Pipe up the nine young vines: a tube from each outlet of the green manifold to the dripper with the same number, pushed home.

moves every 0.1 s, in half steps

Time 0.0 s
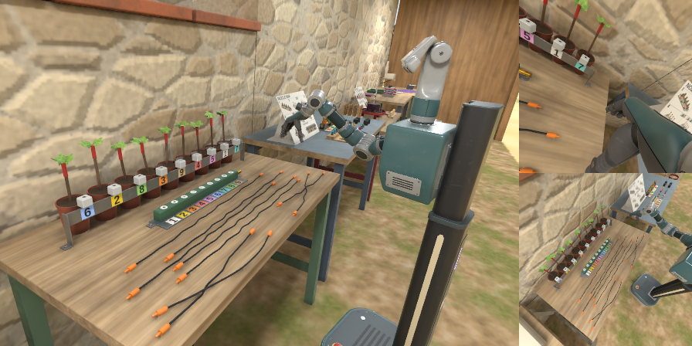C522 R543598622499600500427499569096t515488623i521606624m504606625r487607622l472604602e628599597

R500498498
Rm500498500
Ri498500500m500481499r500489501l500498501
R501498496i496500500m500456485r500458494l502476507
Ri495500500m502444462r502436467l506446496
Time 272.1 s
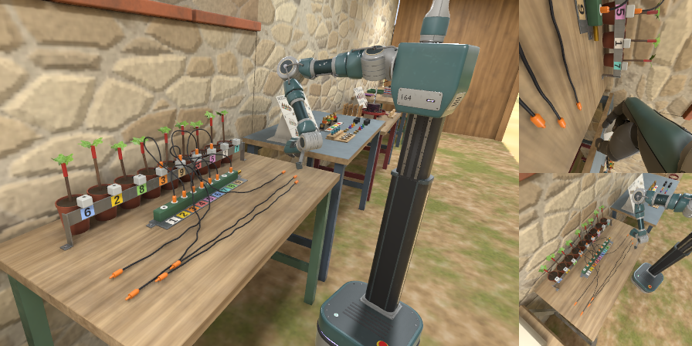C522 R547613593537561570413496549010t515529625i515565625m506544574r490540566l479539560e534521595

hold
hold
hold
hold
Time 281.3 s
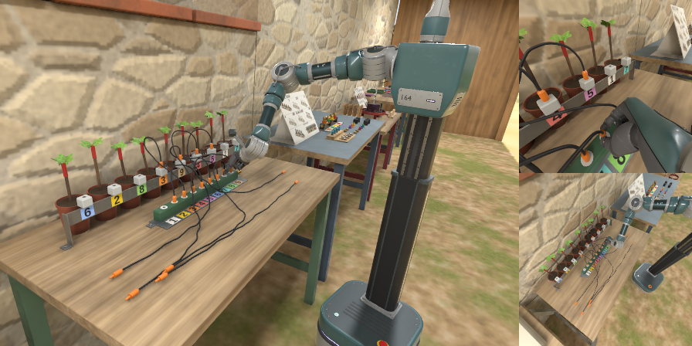C522 R468621563436577504507500600000t507537624i516557626m506545563r490543556l478541551e528526581

R503502504t507531486i505471486
R503504505t508532485i506470485
R506506507
R505508505t517528488
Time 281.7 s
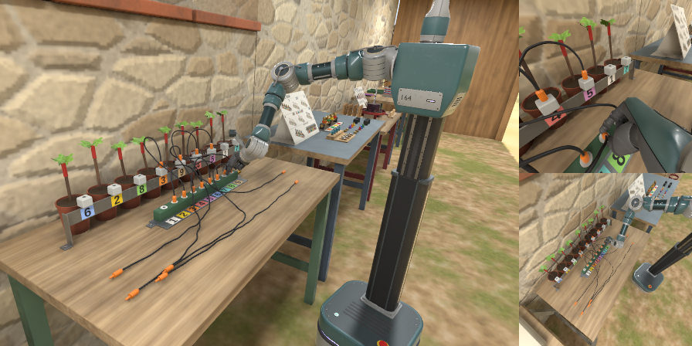C522 R468622563436577504507500600000t499543621i517552624m506545563r490543556l478541551e528526581

R504506501t515512496i502490494
R506506501t509508498m500499500
Rt506483508i496520510m500497511r500498510l501498509
Rt506487507i496517510
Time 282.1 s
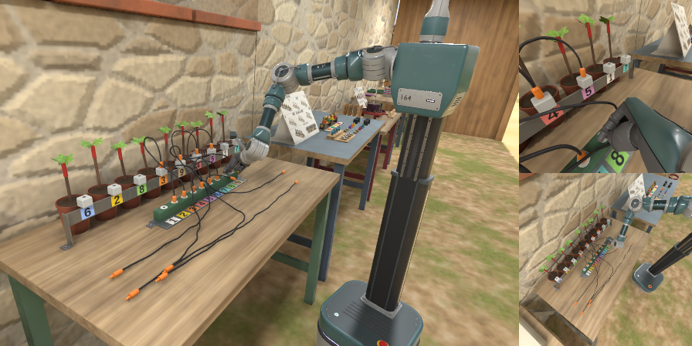C522 R469624564436577504507500600000t509556617i520534616m506546563r490543556l478541551e528527581

Rt506490504i497515507l500498507
Rt508504499i500501500m500500501r499500500l500501500
Rt509512495i502492495m500500497r500500497l500500497
Rt507504499i501500501r500500497l501501497
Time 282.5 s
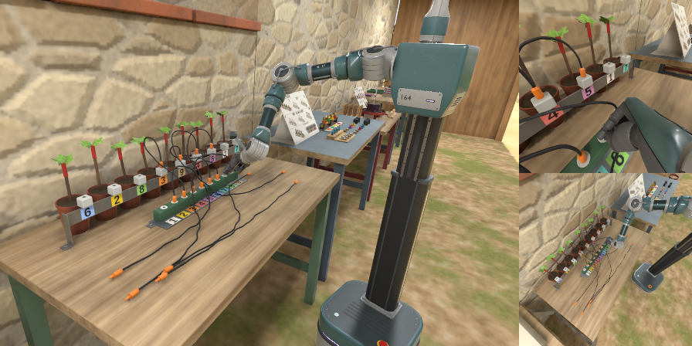C522 R469624564436577504507500600000t509552619i519538619m506544572r490541564l479540558e528527581

Rt505495503i499510506m500500497r500500497l501501498
Rt505493503i499512505m500500497r500500497l501501498
Rm500500497l500500498
Rt505494504i500508503r500501498
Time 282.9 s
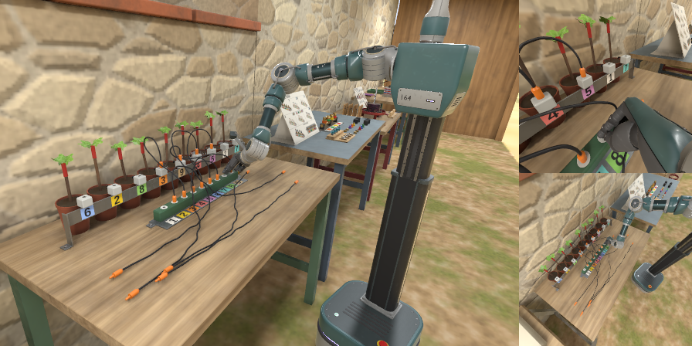C522 R469624564436577504507500600000t508549620i519542623m506544569r490541561l479541555e528527581

Rt504495503i500507503m500499501r500500501l500499501
Rm500499503r500500503l500499503
Rt504494502i500507503m500500504r500499504
Rm500500504r500500504l500500503
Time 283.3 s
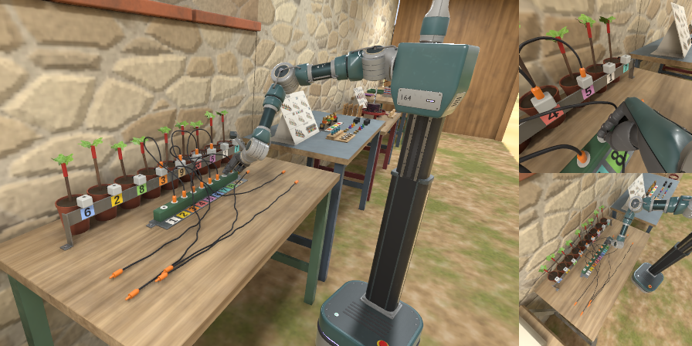C522 R469624564436577504507500600000t508548622i519544623m506543570r490540563l479539557e528527581

Ri501507502m500500503l500500502
Ri501506502m500500502
Rt503496502
Rm500500501r500500501
Rl500500501
Rt503496501
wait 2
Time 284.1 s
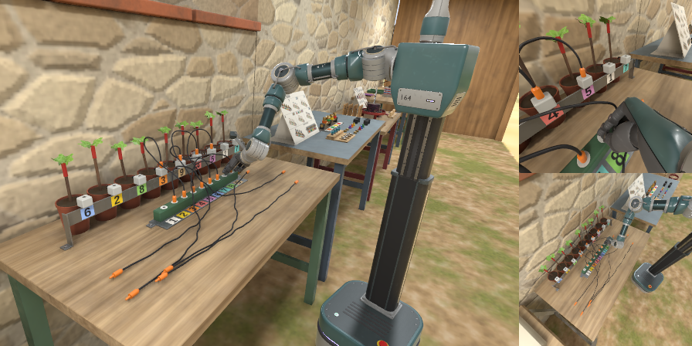C522 R469624564436577504507500600000t509546622i520546624m506543574r490540566l478539560e528527581

Ri501505502
Rt502497501
Rt502498501
Rt502501500i501500500m500500499r500500499l501500499
Rt502503500i501497499m500500498r500500498l501500498
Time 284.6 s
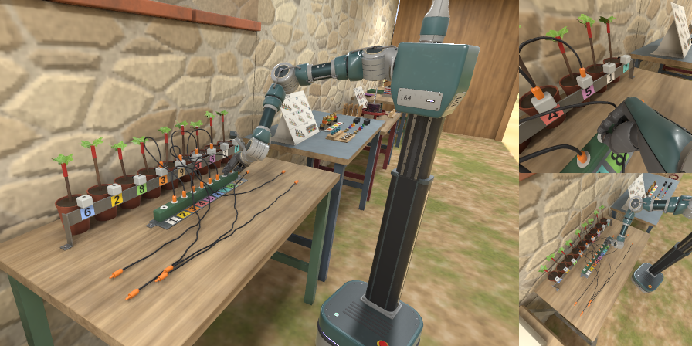C522 R469624564436577504507500600000t510545623i521550625m506543574r490540566l479539559e528527581

R504492499t502498500i501500500m500500499
R504482501t502490501i499508501r499500500l500499500
R507470503500496498500t501484501i497514501m500500502r500500501l500500501
R513464503501492494500t501486501i498514501r500500502
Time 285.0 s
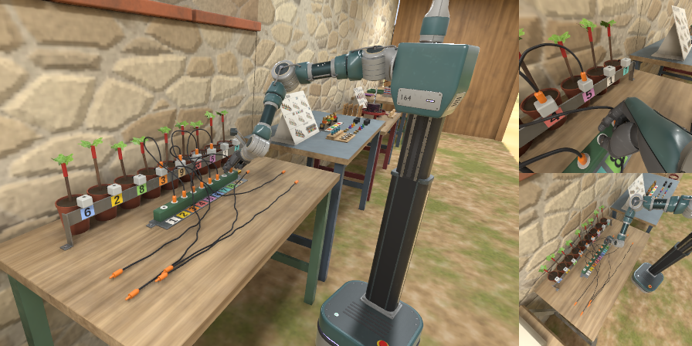C522 R470620564437578503505500600001t511534624i520558626m506543574r490540565l479539559e528525583

R526462507501484485500i498510500r500500501l500500501
R537466513499476478500t501497500i498504500
R553472518502466469500t502499500
R561480520504458462500i498500500
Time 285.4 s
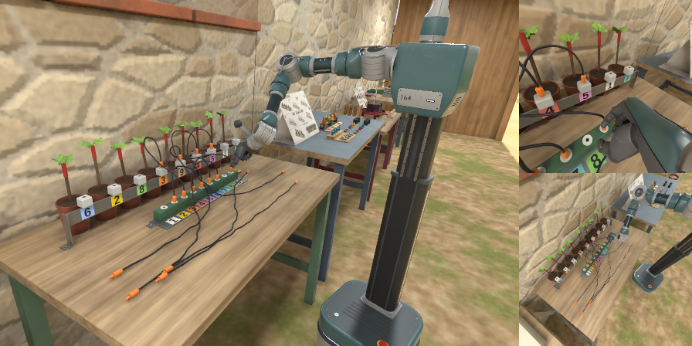C522 R477614566449586495490500599009t512529624i518564626m506543574r490540566l479539560e533518595

R567486519507454458500
R567490519512454459500i498500499
R561492520516454460500t501500501
R552494524520452459500
